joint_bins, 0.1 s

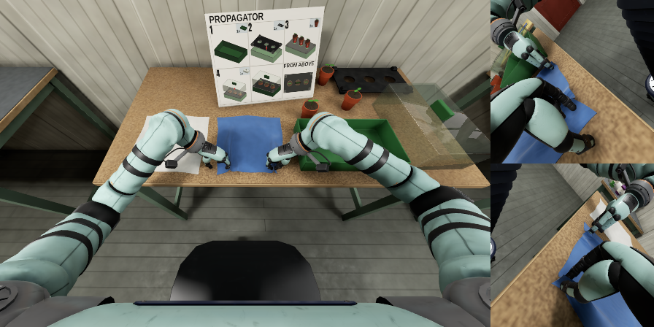R joints 44 48 -38 115 102 -84 -6, 419 -98 13, 0 0 -100, 4 100 0, 0, tips 13 36 103, 14 49 104, 5 38 53. L joints 38 32 -24 111 104 -107 -5, 423 87 13, 0 0 -100, 4 100 0, 28, tips 12 -10 104, 13 -65 105, 5 -36 62. Torso joints 194. Base. Head 0 50. Camera 164 0 495, 49 0 -87, 0 -100 0

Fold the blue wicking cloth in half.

128 128 128 128 128 128 128 0 128 128 128 128 128 128 128 128 128 128 128 128 128 128 128 128 86 128 128 128 128 128 128 128 128 128 128 128 128 128 128 128
